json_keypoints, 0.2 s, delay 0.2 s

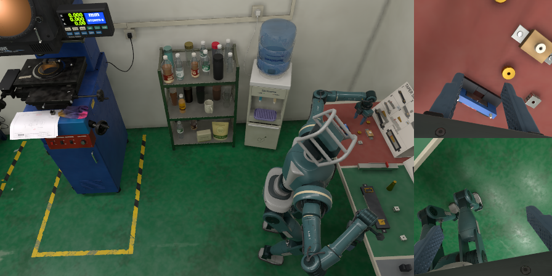R 242 -332 212, 0 1 -100, -21 -98 -1, 110. L 361 575 89, -1 -1 -100, 60 -80 0, 51. Base. Camera -226 -1044 1654, -18 61 -77, 97 24 -3
{"right": {"points": [242.7, -333.0, 332.1, 256.3, -268.6, 212.5, 228.6, -395.6, 211.6]}, "left": {"points": [362.4, 575.8, 208.8, 382.2, 546.7, 88.8, 339.8, 603.1, 88.8]}, "base": [0.0, 0.0, 0.000]}

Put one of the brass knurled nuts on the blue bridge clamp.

{"right": {"points": [242.8, -333.0, 332.0, 256.4, -268.6, 212.5, 228.6, -395.6, 211.6]}, "left": {"points": [417.3, 617.1, 207.2, 441.6, 600.8, 87.0, 392.9, 636.0, 87.4]}, "base": [-0.1, 0.1, 0.000]}
